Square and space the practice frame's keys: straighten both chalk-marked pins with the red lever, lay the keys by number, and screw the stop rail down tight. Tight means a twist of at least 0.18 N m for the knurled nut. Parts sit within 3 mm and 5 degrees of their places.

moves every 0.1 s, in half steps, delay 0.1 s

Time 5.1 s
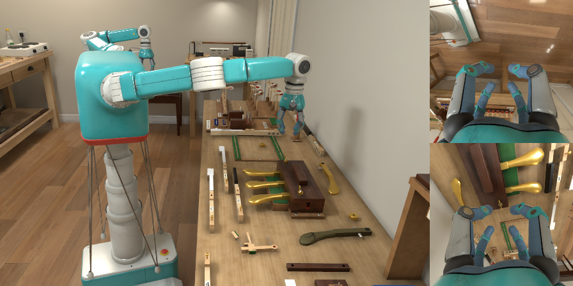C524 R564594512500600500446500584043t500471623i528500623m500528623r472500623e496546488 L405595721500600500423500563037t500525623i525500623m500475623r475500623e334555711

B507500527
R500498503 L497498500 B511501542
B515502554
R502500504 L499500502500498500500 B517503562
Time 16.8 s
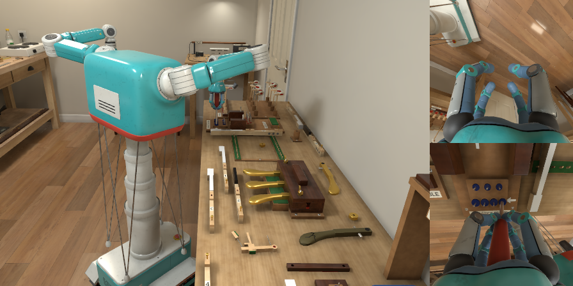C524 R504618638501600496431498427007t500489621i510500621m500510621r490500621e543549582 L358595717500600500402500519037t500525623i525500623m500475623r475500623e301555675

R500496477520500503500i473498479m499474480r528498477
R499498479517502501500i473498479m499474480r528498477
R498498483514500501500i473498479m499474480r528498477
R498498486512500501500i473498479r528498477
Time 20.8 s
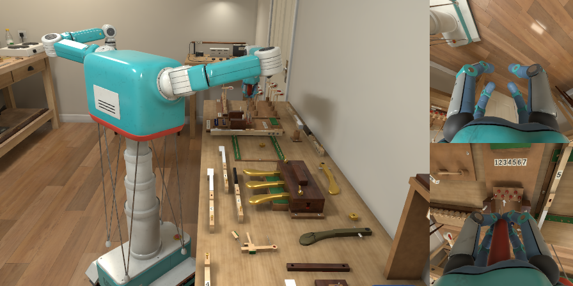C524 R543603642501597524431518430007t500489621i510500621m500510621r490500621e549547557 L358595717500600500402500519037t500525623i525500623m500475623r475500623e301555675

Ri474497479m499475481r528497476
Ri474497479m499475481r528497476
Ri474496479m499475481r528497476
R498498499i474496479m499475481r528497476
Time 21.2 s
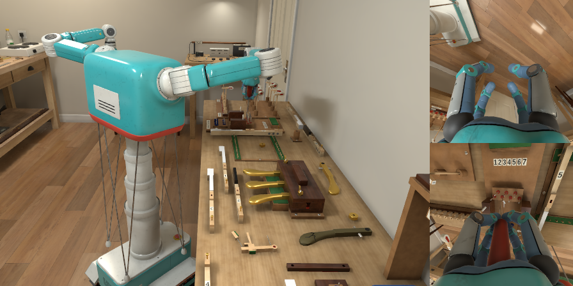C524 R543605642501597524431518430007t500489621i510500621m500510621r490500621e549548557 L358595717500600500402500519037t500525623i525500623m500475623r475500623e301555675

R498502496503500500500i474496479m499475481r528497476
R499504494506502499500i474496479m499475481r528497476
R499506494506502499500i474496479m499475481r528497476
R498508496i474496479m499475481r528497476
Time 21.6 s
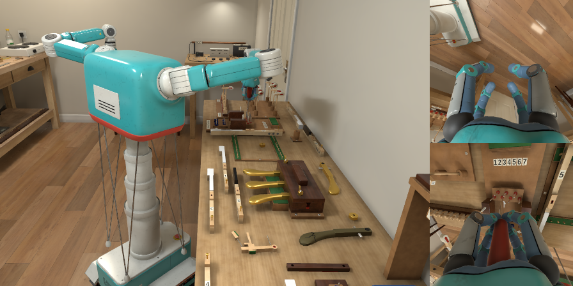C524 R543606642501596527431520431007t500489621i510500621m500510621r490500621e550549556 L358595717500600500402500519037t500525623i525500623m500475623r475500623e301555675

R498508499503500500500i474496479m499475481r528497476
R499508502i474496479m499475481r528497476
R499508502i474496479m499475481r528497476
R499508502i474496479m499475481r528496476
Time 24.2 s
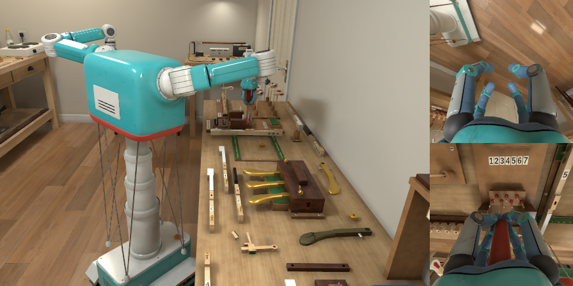C524 R543613648501600506430505428007t500490621i510500621m500510621r490500621e548552572 L358595717500600500402500519037t500525623i525500623m500475623r475500623e301555675

R499496514488500499500i474496480m499475482r529496476
Ri474496480m499475482r529496476
R498496506i474496480m499475482r529496476
R499496502i474496480m499475482r529496476
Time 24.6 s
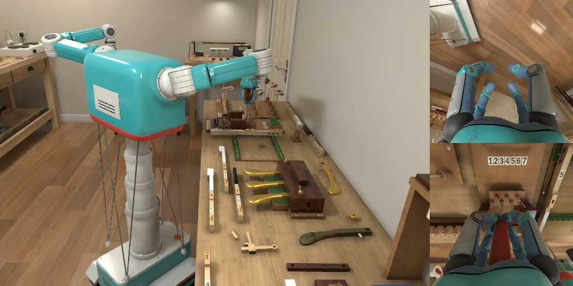C524 R543613650501600500430501428007t500490621i510500621m500510621r490500621e546552578 L358595717500600500402500519037t500525623i525500623m500475623r475500623e301555675

R498496499503500500500i474496480m499475482r529496476
R500496497506500499500i474496480m499475482r529496476
R500494497i474496480m499475482r529496476
R500490497503500500500i474496480m499475482r529496476
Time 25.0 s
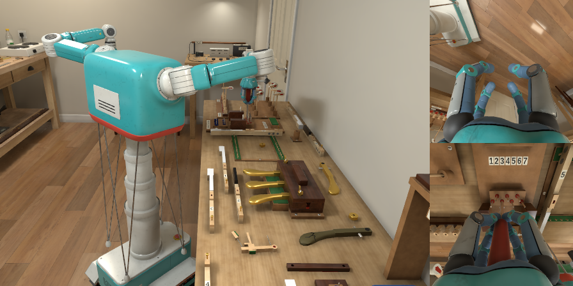C524 R543613650502600503431503428007t500490621i510500621m500510621r490500621e546552576 L358595717500600500402500519037t500525623i525500623m500475623r475500623e301555675

R498482499i474496480m499475482r529496476
R500476500i474496480m499475482r529496476
R500470500i474496480m499475482r529496476
R500468500i474496480m499475482r529496476
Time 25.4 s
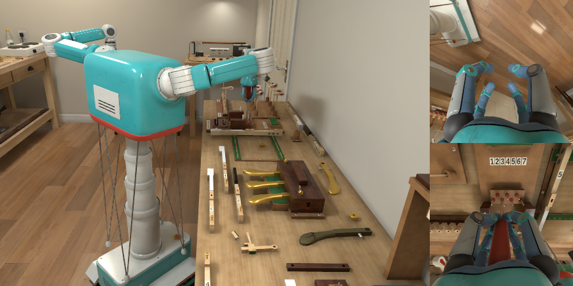C524 R543609649501600503430503428007t500490621i510500621m500510621r490500621e546550576 L358595717500600500402500519037t500525623i525500623m500475623r475500623e301555675

R500470500i474496480m499475482r529496476
R498476499i474496480m499475482r529496476
R498482499i474496480m499475482r529496476
Ri474496480m499475482r529496476
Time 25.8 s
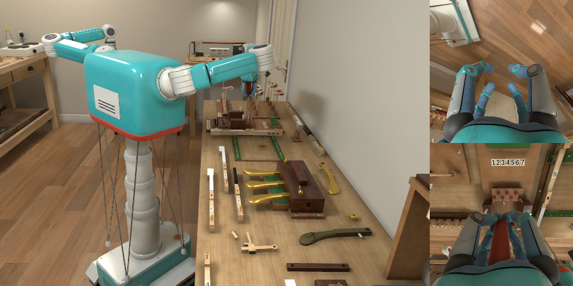C524 R543604649502600503430504428007t500490621i510500621m500510621r490500621e546548575 L358595717500600500402500519037t500525623i525500623m500475623r475500623e301555675

Ri474496480m499475482r529496476
Ri474496480m499475482r529496476
Ri474496480m499475482r529496476
R500496497i474496480m499475482r529496476
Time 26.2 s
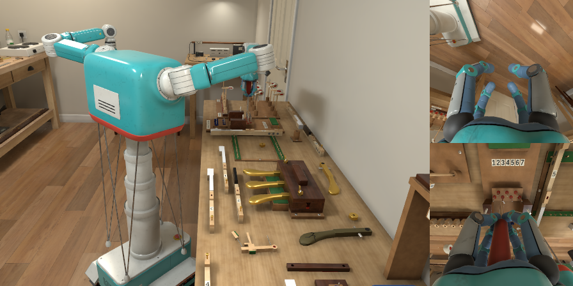C524 R543604650502600503430503428007t500490621i510500621m500510621r490500621e546548575 L358595717500600500402500519037t500525623i525500623m500475623r475500623e301555675

R500484497i474496480m499475482r529496476
R502468497i474496480m499475482r529496476
R514454488500506500500i474496480m499475482r529496476
R530448475500514500500i474496480m499475482r529496476
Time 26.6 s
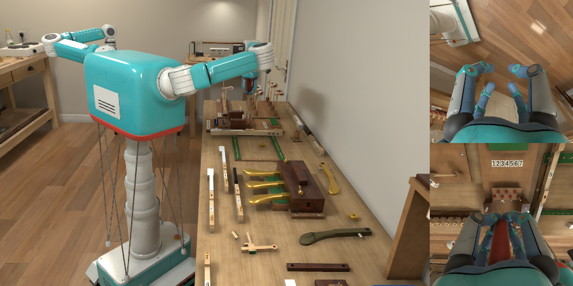C524 R544598648502600503429503429007t500490621i510500621m500510621r490500621e545545574 L358595717500600500402500519037t500525623i525500623m500475623r475500623e301555675

R555460457500524500500i474496480m499475482r529496476
R577478441500532500500i474496480m499476482r529496476e508488448
R592496432500536500500i474495480m499476482r529496476
R595502428500538500500i474495480m499476482r529496476
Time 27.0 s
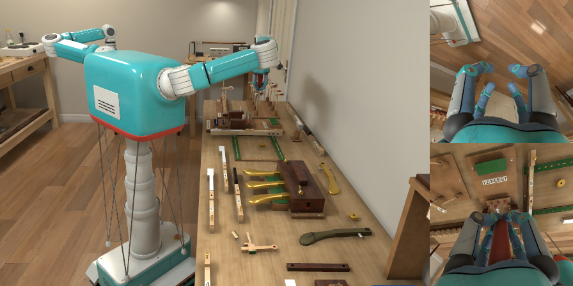C524 R557593638502600503417503444007t500490621i510500621m500510621r490500621e547543567 L358595717500600500402500519037t500525623i525500623m500475623r475500623e301555675

R598506424498540499500i474495480m499476482r529496476
R598506424498540499500i474495480m499476482r529496476
R597506426500540500500i474495480m499476482r529496476
R594508429500538500500i474495480m499476482r529496476
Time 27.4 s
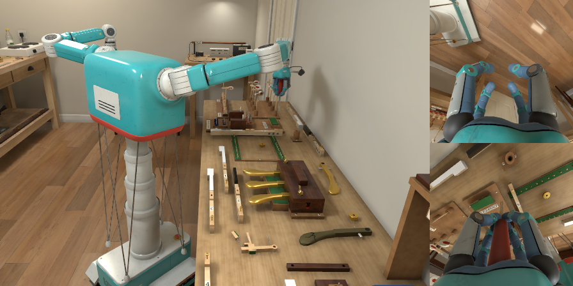C524 R579595622502600502404503471007t500490621i510500621m500510621r490500621e548545556 L358595717500600500402500519037t500525623i525500623m500475623r475500623e301555675

R584522436498534499500i474495480m499476482r529496476
R566534448498528499500t500520485i474495480m499476482r529496475
R543544465500518500500i474495480m499476482r529496475
R522546482500508500500i474495480m499476482r529496475
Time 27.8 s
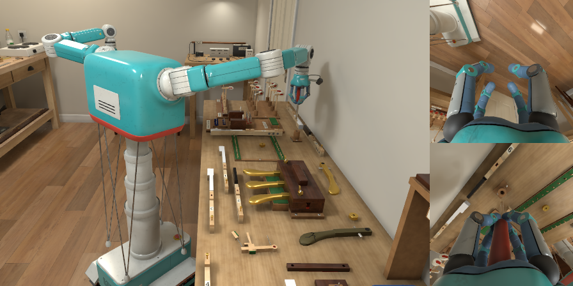C524 R597603609502600501400502496007t500490621i510500621m500510621r490500621e550550552 L358595717500600500402500519037t500525623i525500623m500475623r475500623e301555675

R508538493i474495480m499476482r529496476
R501526498500502497500i474495480m499476482r529496476
R497514500i474495480m499476482r529496476
Ri474495480m499476482r529496475
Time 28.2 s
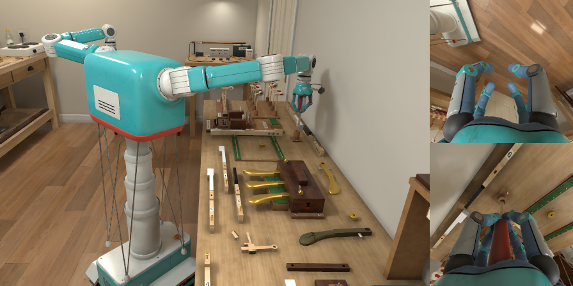C524 R598609608503600501400503498007t500490621i510500621m500510621r490500621e550553552 L358595717500600500402500519037t500525623i525500623m500475623r475500623e301555675

Ri474495480m499476482r529496475
Ri474495480m499476482r529496475
Ri474495480m499476482r529496475
R497500500i474495480m499476482r529496475
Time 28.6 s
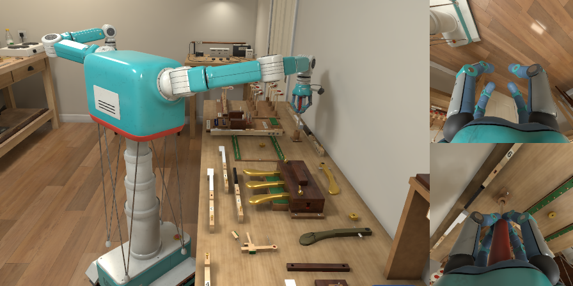C524 R598610608503600501400503498007t500490621i510500621m500510621r490500621e550553551 L358595717500600500402500519037t500525623i525500623m500475623r475500623e301555675

R496504502i474495480m499476482r529496475
R494508501i474495480m499476482r529496475
R496508499i474495480m499476482r529496475
R498508499i474495480m499476482r529496475
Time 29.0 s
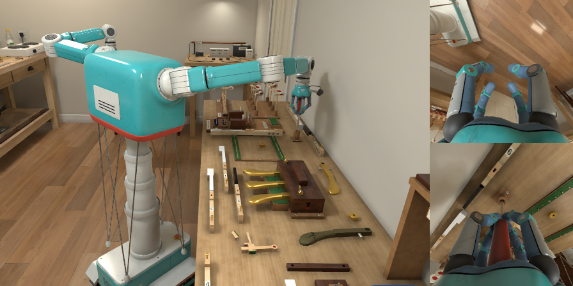C524 R597611608503600501400503498007t500490621i510500621m500510621r490500621e551554551 L358595717500600500402500519037t500525623i525500623m500475623r475500623e301555675

R497508500i474495480m499476482r529496475
R497508500i474495480m499476482r529496475
R498508499i474495480m499476482r529496475
R498508499i474495480m499476482r529496475
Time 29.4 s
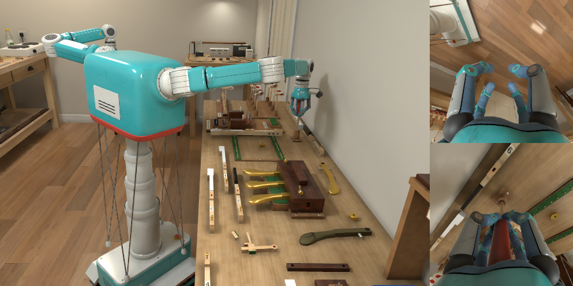C524 R597614608503600501400503498007t500490621i510500621m500510621r490500621e551555551 L358595717500600500402500519037t500525623i525500623m500475623r475500623e301555675

R500508500i474495480m499476482r529496475
R500508500i474495480m499476482r529496475
R498508499i474495480m499476482r529496475
R498508499i474495480m499476482r529496475
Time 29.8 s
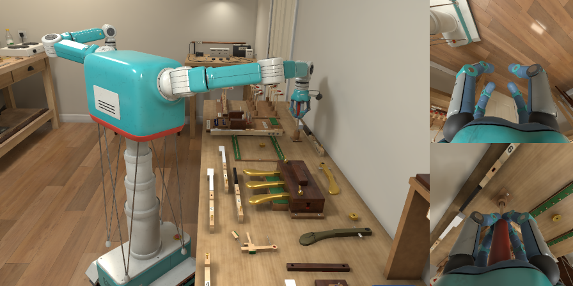C524 R597616608503600501400503498007t500490621i510500621m500510621r490500621e551556551 L358595717500600500402500519037t500525623i525500623m500475623r475500623e301555675

R498508499i474495480m499476482r529496475
R498508499i474495480m499476482r529495475e500498503
R500508500i474495480m499476482r529495475
R500508500i474495480m499476482r529495475
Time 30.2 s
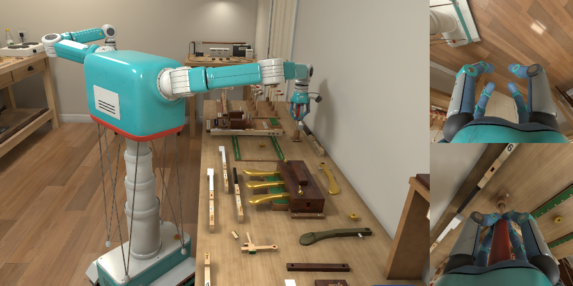C524 R597619608503600501400503498007t500490621i510500621m500510621r490500621e551556551 L358595717500600500402500519037t500525623i525500623m500475623r475500623e301555675

R498508499i474495480m499476482r529495475
R498508499i474495480m499476482r529495475
R498508499i474495480m499476482r529495475
R498508499i474495480m499476482r529495475
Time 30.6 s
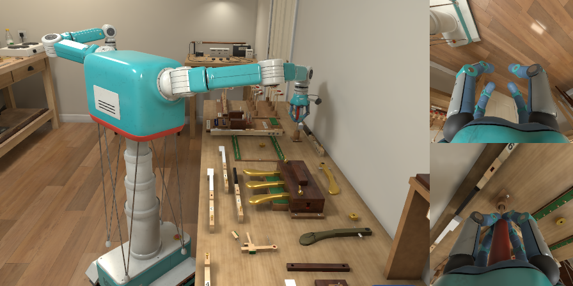C524 R597621608503600501400503498007t500490621i510500621m500510621r490500621e551557552 L358595717500600500402500519037t500525623i525500623m500475623r475500623e301555675

R498506499i474495480m499476482r529495475
Ri474495480m499476482r529495475
Ri474495480m499476482r529495475
Ri474495480m499476482r529495475
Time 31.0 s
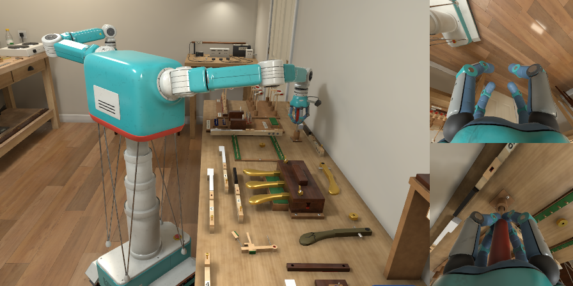C524 R597623608503600501400503498007t500490621i510500621m500510621r490500621e551557552 L358595717500600500402500519037t500525623i525500623m500475623r475500623e301555675

Rt500519486i475496481m499477483r529497476 Lt500501500i501500500m500499500r499500500
Rt500510494i487498492m499488493r515498490 L505498497500510500500t500506500i506500500m500494500r494500500
R500494500t500499500i500500501m500500501r500500501 L515498494500524500500
Rt500499500i501500500m500501500r499500500 L527496491500540500500
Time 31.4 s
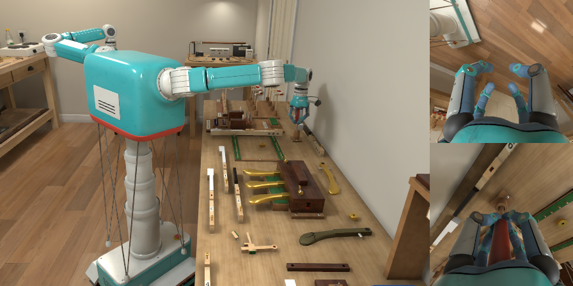C524 R597622608503600501400503498009t500488622i511500622m500511622r489500622e551557552 L360595717500600500404500527045t500530623i529500623m500471623r471500623e301554676

Rt500498499i502500499m500502499r498500499 L540494488500556500500
Rt500497499i503500499m500503499r497500499 L551494484500572500500e519490538
Rt500491500i509500500m500510500r491500500 L558494482500584500500e524488544
R498488499t500485501i515500501m500516501r485500501 L563496481500592500500e528482548
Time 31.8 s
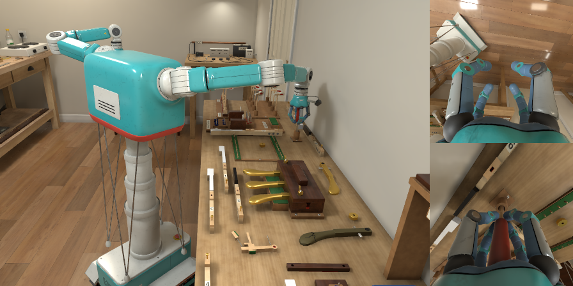C524 R597622609503600501400503498016t500485621i515500622m500514622r485500622e551557552 L369594714500600500425500566048t500531623i531500623m500469623r469500623e304553681

R500476497t500490501i512500501m500512501r488500501 L565496480500594500500
R501456498t500495501i507500501r493500501 L565494480501594498500
R500436500 L565494480501594498500
R497414500 L565494480500594500500
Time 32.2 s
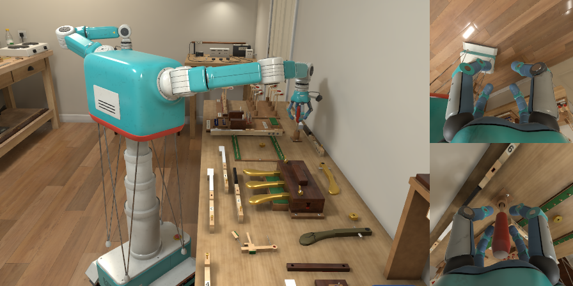C524 R597616608503600501400503498041t500473623i527500623m500527623r473500623e551555551 L383593710500600500487500599049t500531623i531500623m500469623r469500623e312547692

R498396499 L563494481500594500500
R483396486502494501500 L563494481501594498500
R453408466500488503500 L565494480501594498500
R427438445499484502500 L564494477500594500500
